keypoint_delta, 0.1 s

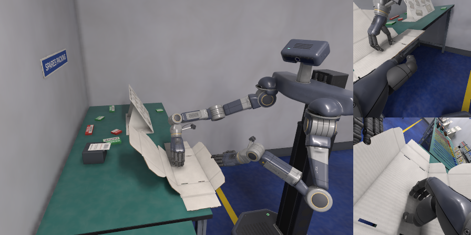R 27 715 1114, -1 100 0, 15 0 -99, 45, tips 15 16 124, 21 76 125, 4 76 125, -12 77 122, -27 79 109. L 295 718 1075, 13 90 41, 91 5 -40, 44, tips 54 -89 71, 26 -143 97, 4 -153 102, -18 -144 99, -39 -123 85. Base. Camera 1552, 0 38 93, 100 -1 0

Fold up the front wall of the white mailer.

R500510502502501495500501504t501502500i500501501m500500500r500499500l500500500 L478473502509504475503511483t500500500i499500500m500500499r503495493l500500500 B500500500
